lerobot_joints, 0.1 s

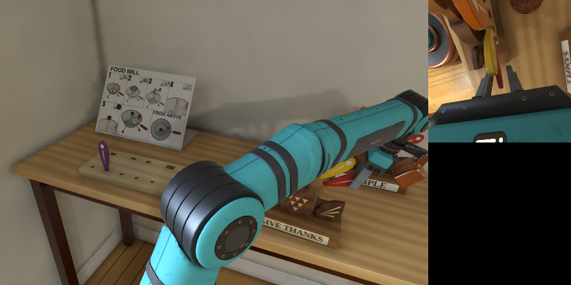R joints 28 20 70 15 99 59, 759 -314 149, -2 29 -96, 100 6 0, 30. Camera -8 -260 606, 79 39 -48, 46 -89 4
{"j1.pos": 28.4, "j2.pos": 20.0, "j3.pos": 70.1, "j4.pos": 14.5, "j5.pos": 98.6, "j6.pos": 59.3, "grip.pos": 27}

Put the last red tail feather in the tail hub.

{"j1.pos": 28.8, "j2.pos": 20.7, "j3.pos": 66.6, "j4.pos": 14.6, "j5.pos": 101.3, "j6.pos": 59.6, "grip.pos": 27}
